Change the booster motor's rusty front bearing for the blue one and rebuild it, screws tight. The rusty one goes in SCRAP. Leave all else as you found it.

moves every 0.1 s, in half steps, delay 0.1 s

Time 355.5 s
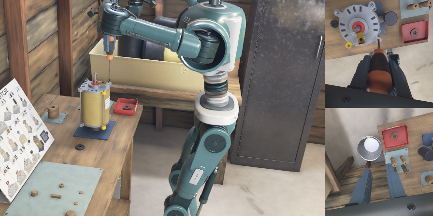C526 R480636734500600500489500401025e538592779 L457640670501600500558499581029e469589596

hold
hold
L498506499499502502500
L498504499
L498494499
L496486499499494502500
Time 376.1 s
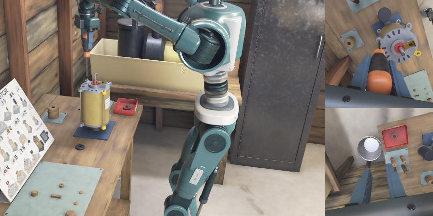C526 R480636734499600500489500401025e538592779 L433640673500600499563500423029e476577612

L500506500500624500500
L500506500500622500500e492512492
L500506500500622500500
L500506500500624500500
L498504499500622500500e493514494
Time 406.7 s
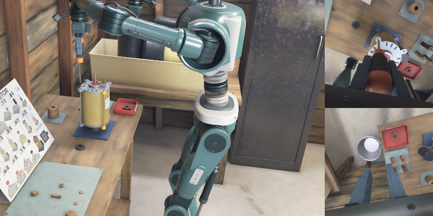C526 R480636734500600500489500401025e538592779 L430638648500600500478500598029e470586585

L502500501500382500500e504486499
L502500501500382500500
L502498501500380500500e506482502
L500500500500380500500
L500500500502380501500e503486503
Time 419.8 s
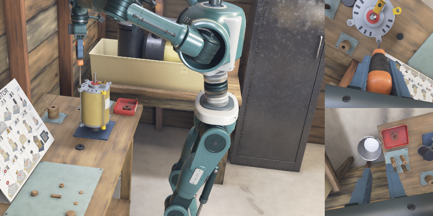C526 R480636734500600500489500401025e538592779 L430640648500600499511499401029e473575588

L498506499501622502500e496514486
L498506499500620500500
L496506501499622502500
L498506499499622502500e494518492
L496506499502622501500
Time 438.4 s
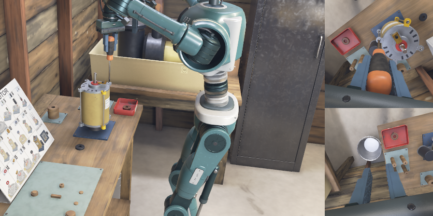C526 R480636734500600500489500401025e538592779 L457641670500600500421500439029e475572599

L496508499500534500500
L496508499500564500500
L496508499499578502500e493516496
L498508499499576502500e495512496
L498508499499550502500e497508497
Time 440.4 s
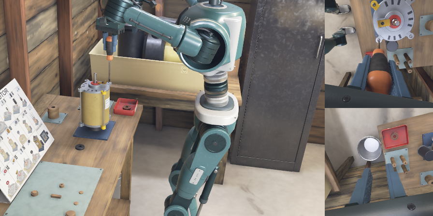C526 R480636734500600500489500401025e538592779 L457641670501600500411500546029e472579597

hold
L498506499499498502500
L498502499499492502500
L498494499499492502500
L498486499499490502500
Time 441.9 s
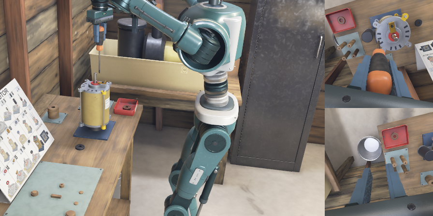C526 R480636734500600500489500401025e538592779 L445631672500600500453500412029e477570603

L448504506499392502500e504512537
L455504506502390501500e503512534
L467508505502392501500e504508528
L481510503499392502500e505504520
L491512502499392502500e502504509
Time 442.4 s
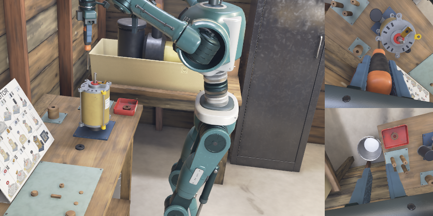C526 R480636734500600500489500401025e538592779 L433633673500600500548500412029e478573612

L498510501500398500500e498506501
L500508500500434500500
hold
hold
L501498498500500500500
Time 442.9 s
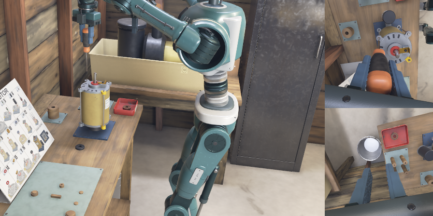C526 R480636734500600500489500401025e538592779 L433634673500600499589500454029e478574614

hold
L500502500
L500514500
L500526500
L501528498
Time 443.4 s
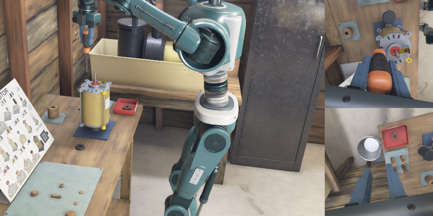C526 R480636734500600500489500401025e538592779 L433636673500600499589500454029e477574613

L500520500
L500516500
L500514500500508500500
L500510500500546500500
L500506500500588500500e495510495
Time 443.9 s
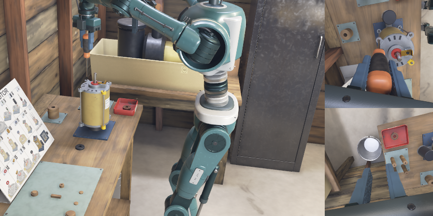C526 R480636734500600500489500401025e538592779 L433641673500600499586500449029e476576613

L500506500500610500500
L500506500500614500500
L501506498500614500500e492512492
L501506498500616500500
L500506500500616500500e493510494
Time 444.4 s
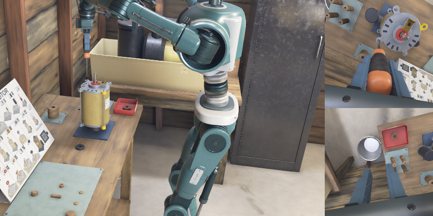C526 R480636734500600500489500401025e538592779 L433641673499600500506500400029e475579611

L500506500498608499500
L500506500500568500500
L500506500500528500500
hold
hold
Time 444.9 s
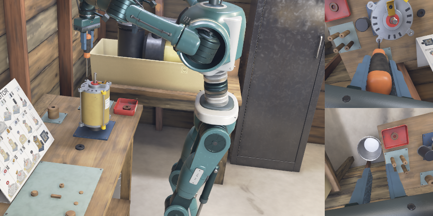C526 R480636733500600500489500401025e538592779 L433641673499600500447500415029e474581609

L498506499500548500500
L498506499500594500500e497510497
L498506499500614500500
L500506500500610500500
L500506500500572500500
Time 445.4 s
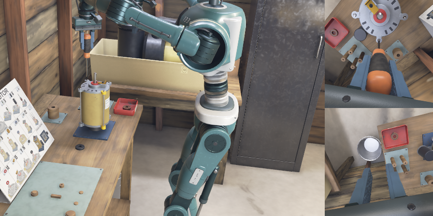C526 R480636734500600500489500401025e538592779 L433641672500600501408500462029e473583609

L500506500500530500500
hold
hold
L500506500500544500500e499498502
L500506500500576500500
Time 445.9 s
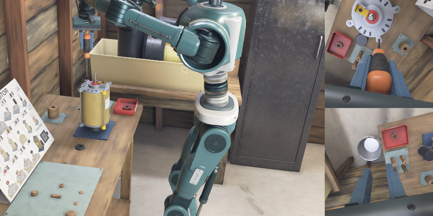C526 R480636734500600500489500401025e538592779 L433641672500600501401500483029e472584608

L499506502499562502500
hold
hold
L500506500500506500500
L500506500500510500500
L499506502500534500500
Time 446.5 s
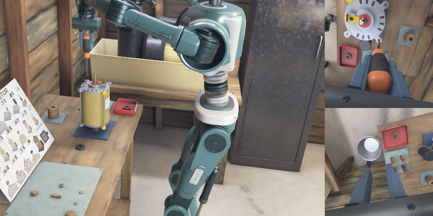C526 R480636734500600500489500401025e538592779 L433641672500600501401500515029e472584608

L499506502500554500500
L499506502499544502500
hold
hold
L500506500500508500500
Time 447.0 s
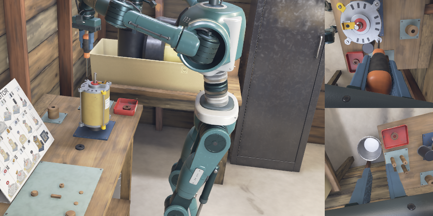C526 R480636734500600500489500401025e538592779 L433641672500600501408500538029e472585608

hold
hold
L500504500500498500500
L500500500500492500500
L500492500500492500500
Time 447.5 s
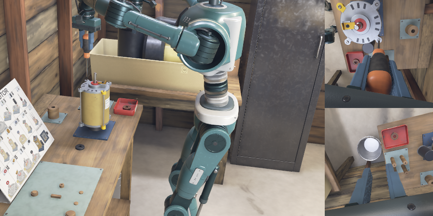C526 R480636734500600500489500401025e538592779 L433641672500600501407500537029e472585608

L500482500500492500500e505482505
L500462500500474500500
L502448501499450502500
L504442499498430499500
L506442493500420500500
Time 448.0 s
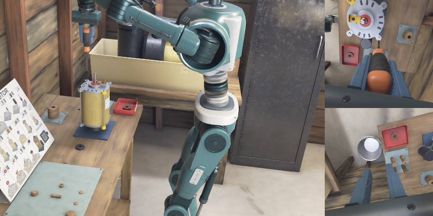C526 R480636734500600500489500401025e538592779 L433633672499600501401499511029e473581609

L516448480500418500500e510460478
L526458466500418500500e508456457
L536476454500418500500e507460440
L542492447501418498500e507464431
L545500442501416498500e510466426
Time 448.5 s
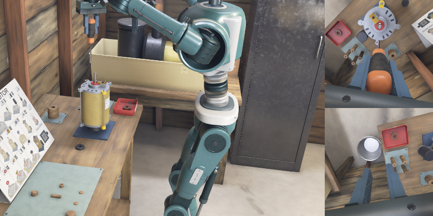C526 R480636734500600500489500401025e538592779 L439622665499600500420499441029e476571601

L548500441501416498500e516466428
L548500441500418500500e521466433
L543502444500416500500e523468440
L536512452501416498500e522474452
L529524463501418498500e518482466
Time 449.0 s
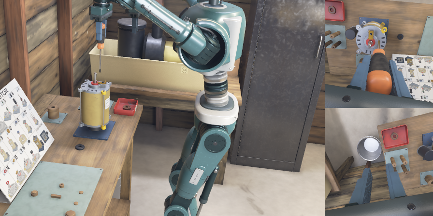C526 R480636734500600500489500401025e538592779 L451623650499600500483500402029e481562582

L519534476499418498500e513486483
L510538486498416499500e509488498
L505542495500418500500e504492509
L500538500500424500500e503494511
L500524500500450500500
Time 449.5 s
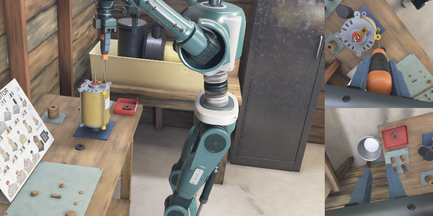C526 R480636734500600500489500401025e538592779 L455632645500600499554499416029e484558579

hold
hold
hold
L497512503
L496526505
L496528505
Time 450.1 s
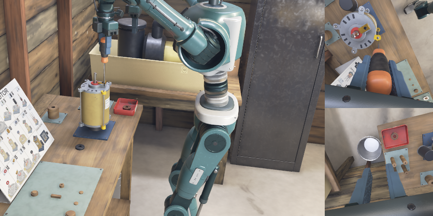C526 R480636734500600500489500401025e538592779 L455635646500600499566500425029e484558580

L498520501
L500516500
L500514500500508500500
L500510500500546500500e493512494
L500508500500588500500e489520487
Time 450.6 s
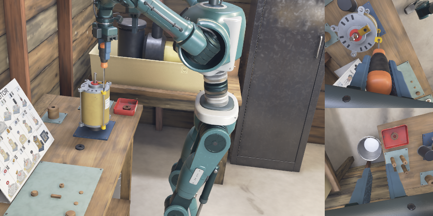C526 R480636733500600500489500401025e538592779 L454640646500600499565499424029e482561581

L501506498502608501500e485528481
L499506498502614501500
L498506499500616500500e486530484
L498506499500616500500
L498506499500616500500e489526488
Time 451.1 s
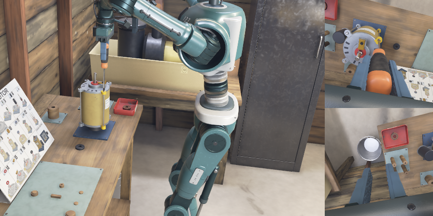C526 R480636733500600500489500401025e538592779 L455641646500600500479500402029e479567577

L499506498500608500500
L498506499499570502500
hold
hold
L498506499502502501500
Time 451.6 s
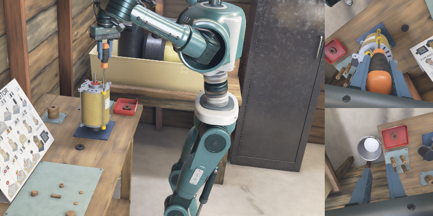C526 R480636734500600500489500401025e538592779 L455641646500600500420500440029e477572575

hold
hold
L498506499499548502500e496508499
L498506499499594502500
L496506499499616502500e491522493
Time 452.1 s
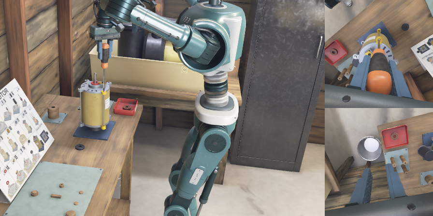C526 R480636734500600500489500401025e538592779 L455641646500600500414500450029e476572575

L496506499500610500500
L496506499499572502500
L498506499501530502500
L498506499501510502500
hold
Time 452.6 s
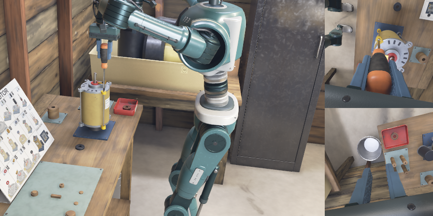C526 R480636734500600500489500401025e538592779 L455641646500600501402500517029e475577573

L498506501499512502500
L496506501499544502500
L496506501499572502500e496510499
L496506501501558502500
hold
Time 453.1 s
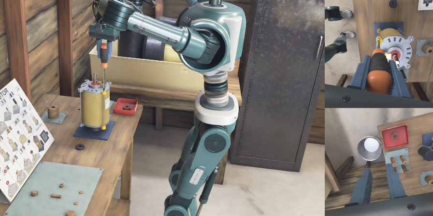C526 R480636734500600500489500401025e538592779 L455641646501600500409501541029e474578574

L498506501501510502500
hold
hold
L498504501501498502500
L498500501501492502500
L498490499501492502500
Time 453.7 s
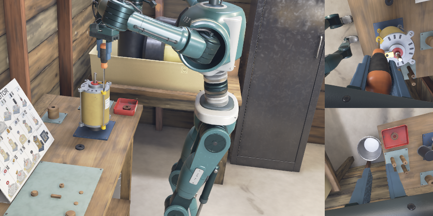C526 R480636734500600500489500401025e538592779 L455641646501600501413501549029e474578573

L498476499501494502500
L500450500501490502500
L500428500500480500500
L501410498500466500500e522452504
L501406488498452499500e527446499
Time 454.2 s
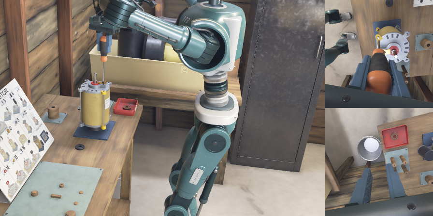C526 R480636734500600500489500401025e538592779 L454631646500600501408499540029e476574573

L503422461500438500500e530456473
L504446433500426500500e534470445
L507476408500422500500e538484425
L507498400500424500500e540496418
L507508400500424500500e542504416
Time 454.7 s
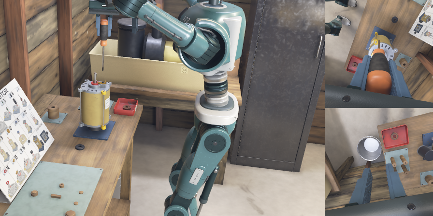C526 R480636734500600500489500401025e538592779 L455614633499600501401499483029e485564563

L506508398500424500500e546510419
L506508398501426498500e548514424
L506508398501426498500e552518427
L506506398498426499500
L507506400498428499500
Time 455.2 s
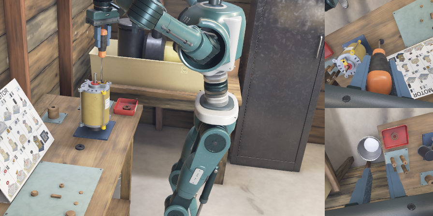C526 R480636734500600500489500401025e538592779 L457616606499600501435500424029e498567542

L507506410500434500500
L505506423500444500500
L503504447500460500500
L501502467498474499500
L500500485
